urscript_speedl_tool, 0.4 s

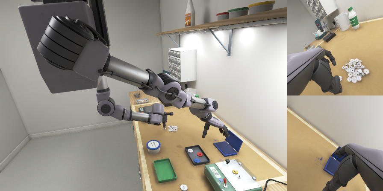R 350 561 763, 0 100 0, 99 0 14, 96, tips 15 -12 123, 26 105 124, 5 106 125, -16 106 122, -40 102 103. L 97 606 993, 10 99 9, -16 11 -98, 19, tips 16 -23 109, 23 -70 110, 5 -44 74, -11 -40 66, -27 -38 59. Base. Camera 1545, -3 35 94, 99 10 0

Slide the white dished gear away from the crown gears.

speedl(in_tool([0.000, 0.000, 0.000, 0.00, 0.00, 0.00]), a=5) # right
rq_move(0) # right
set_thumb([0.000, 0.000, 0.000]) # right
set_index([0.000, 0.000, 0.000]) # right
set_middle([0.000, 0.000, 0.000]) # right
set_ring([0.000, 0.000, 0.000]) # right
set_little([0.000, 0.000, 0.000]) # right
speedl(in_tool([-0.001, 0.004, 0.015, -0.19, -0.18, -0.49]), a=5) # left
rq_move(215) # left
set_thumb([0.000, 0.003, 0.000]) # left
set_index([0.001, 0.006, 0.000]) # left
set_middle([0.000, 0.000, 0.000]) # left
set_ring([0.000, 0.000, 0.000]) # left
set_little([0.000, 0.000, 0.000]) # left
set_base([0.000, 0.000, 0.000])
